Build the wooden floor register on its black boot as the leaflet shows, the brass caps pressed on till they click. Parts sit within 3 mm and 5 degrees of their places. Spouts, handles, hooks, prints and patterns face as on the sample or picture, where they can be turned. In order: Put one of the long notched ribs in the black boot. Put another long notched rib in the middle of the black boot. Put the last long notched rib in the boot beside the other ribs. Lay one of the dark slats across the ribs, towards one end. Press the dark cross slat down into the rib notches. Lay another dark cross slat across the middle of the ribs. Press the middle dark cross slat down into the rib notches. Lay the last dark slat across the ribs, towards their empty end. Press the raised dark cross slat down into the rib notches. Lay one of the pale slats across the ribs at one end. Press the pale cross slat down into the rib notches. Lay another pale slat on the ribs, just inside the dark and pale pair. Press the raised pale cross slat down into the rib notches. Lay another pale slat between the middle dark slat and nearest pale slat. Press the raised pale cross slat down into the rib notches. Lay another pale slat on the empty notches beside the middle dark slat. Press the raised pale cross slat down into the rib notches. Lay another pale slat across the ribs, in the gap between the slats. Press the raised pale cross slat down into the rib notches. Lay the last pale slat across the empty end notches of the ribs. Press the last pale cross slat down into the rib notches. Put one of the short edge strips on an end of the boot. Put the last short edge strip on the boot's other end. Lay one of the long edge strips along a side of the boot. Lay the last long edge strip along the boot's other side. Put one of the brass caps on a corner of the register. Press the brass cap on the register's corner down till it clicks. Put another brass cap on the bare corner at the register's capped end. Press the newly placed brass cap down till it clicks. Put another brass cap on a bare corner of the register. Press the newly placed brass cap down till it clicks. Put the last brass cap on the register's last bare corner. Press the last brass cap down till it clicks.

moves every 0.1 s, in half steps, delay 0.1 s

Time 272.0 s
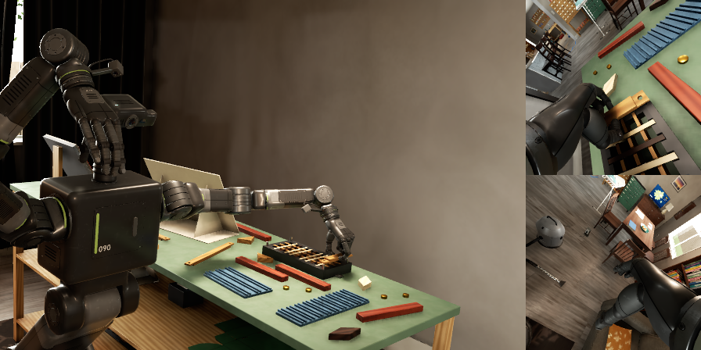C511 R429555520500600500573500432096t515488623i521606624m504606625r487607622l472604602e362567526 L576666736500600500433500574011t518471607i518436608m506455563r490457556l478459551e487623744

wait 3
L498496498
hold
L498496498
hold
hold
L498498498500500498500
L498496498
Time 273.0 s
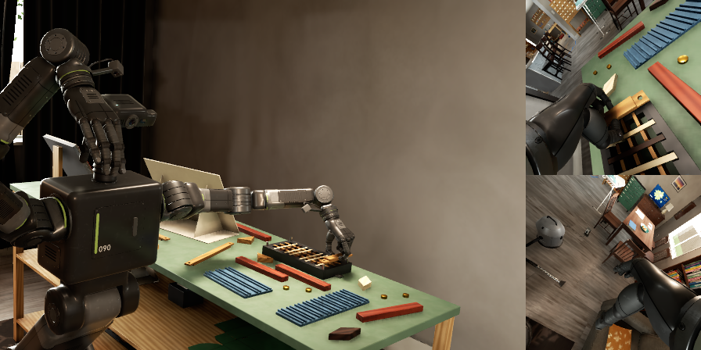C511 R429555520500600500573500432096t515488623i521606624m504606625r487607622l472604602e362567526 L576666736500600500433500574011t518471607i518436608m506455563r490457556l478459551e487623744

L498496498502502496500t499494497i502510495
L500496498502502496500
L500498500503500494500
hold
